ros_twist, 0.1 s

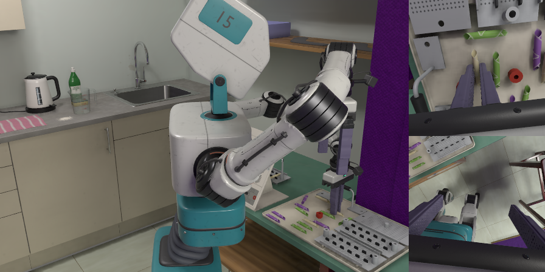R 342 -147 406, 0 0 -100, 0 -100 0, 128. L 528 250 20, 0 1 -100, -82 -57 -1, 11. Base. Camera -27 -1095 821, 5 94 -34, 100 -6 -2

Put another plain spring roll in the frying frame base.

right_twist: {linear: {x: 0.000, y: 0.000, z: 0.000}, angular: {x: 0.00, y: 0.00, z: 0.00}}
right_gripper: {position: 0.128}
left_twist: {linear: {x: -0.003, y: 0.007, z: 0.130}, angular: {x: 0.00, y: 0.00, z: 0.00}}
left_gripper: {position: 0.011}
cmd_vel: {linear: {x: 0.000, y: 0.000}, angular: {z: 0.00}}
